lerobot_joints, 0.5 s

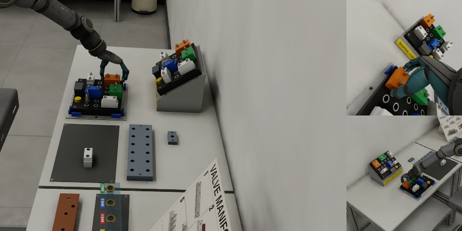R joints -33 27 4 103 -52 29 79, 491 261 53, 0 0 -100, 100 1 0, 59, tips 13 3 105, 18 74 105, 3 74 105. Torso joints 525. Base. Camera 568 -1222 880, 8 83 -55, 100 -5 8
{"j1.pos": -33.3, "j2.pos": 26.8, "j3.pos": 4.4, "j4.pos": 103.1, "j5.pos": -52.4, "j6.pos": 29.1, "j7.pos": 78.5, "grip.pos": 73, "thumb_x.pos": 13.0, "thumb_y.pos": 3.1, "thumb_z.pos": 104.6, "index_x.pos": 17.7, "index_y.pos": 74.5, "index_z.pos": 105.4, "middle_x.pos": 3.5, "middle_y.pos": 74.5, "middle_z.pos": 104.9, "t1.pos": 524.7, "forward.pos": 0.0, "left.pos": 0.0, "turn_left.pos": 0.0}

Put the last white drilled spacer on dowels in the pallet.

{"j1.pos": -27.9, "j2.pos": 20.7, "j3.pos": 5.9, "j4.pos": 106.8, "j5.pos": -48.0, "j6.pos": 28.4, "j7.pos": 70.6, "grip.pos": 74, "thumb_x.pos": 12.9, "thumb_y.pos": 4.0, "thumb_z.pos": 104.6, "index_x.pos": 17.7, "index_y.pos": 75.2, "index_z.pos": 105.4, "middle_x.pos": 3.5, "middle_y.pos": 74.5, "middle_z.pos": 104.9, "t1.pos": 524.7, "forward.pos": 0.0, "left.pos": 0.0, "turn_left.pos": 0.0}
